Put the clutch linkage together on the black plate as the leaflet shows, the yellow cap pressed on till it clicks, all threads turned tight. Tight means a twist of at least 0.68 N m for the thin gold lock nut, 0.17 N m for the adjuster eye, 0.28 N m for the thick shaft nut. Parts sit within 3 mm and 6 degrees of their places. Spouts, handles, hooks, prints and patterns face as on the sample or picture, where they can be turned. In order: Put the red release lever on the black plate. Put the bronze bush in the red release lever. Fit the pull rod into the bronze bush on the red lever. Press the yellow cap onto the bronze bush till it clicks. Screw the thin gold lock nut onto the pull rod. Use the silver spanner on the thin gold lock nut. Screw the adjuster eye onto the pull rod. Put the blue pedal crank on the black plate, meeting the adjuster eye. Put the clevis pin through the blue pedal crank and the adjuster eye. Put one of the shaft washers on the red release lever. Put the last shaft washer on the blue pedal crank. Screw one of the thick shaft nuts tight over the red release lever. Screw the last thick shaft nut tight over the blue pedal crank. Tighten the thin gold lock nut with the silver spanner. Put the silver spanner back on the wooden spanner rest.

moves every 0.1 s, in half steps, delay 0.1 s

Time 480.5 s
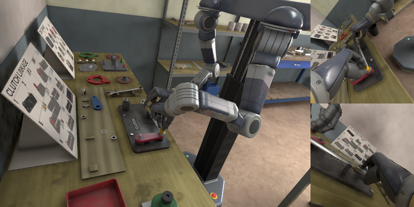C531 R509622445428564473440423477004t515534624i515561626m506545563r490542556l478541552e599597532 L525614398497600503536504407003t515462624i524444625m506444625r490460566l478460559e597594392

R503504501488500533500
R502504499487500531500
R502502499489500526500
R502502499492502518500
R502502499497502510500
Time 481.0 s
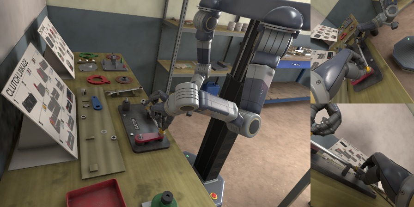C531 R509622445415541467461409485004t515534624i515561626m506545563r490542556l478541552e590599534 L525614398497600503536504407003t515462624i524444625m506445625r490460566l478460559e597594392

hold
Lm501485506
hold
Rt504527489i506469486
Rt501507498i501492498
Rt500499500i500501500
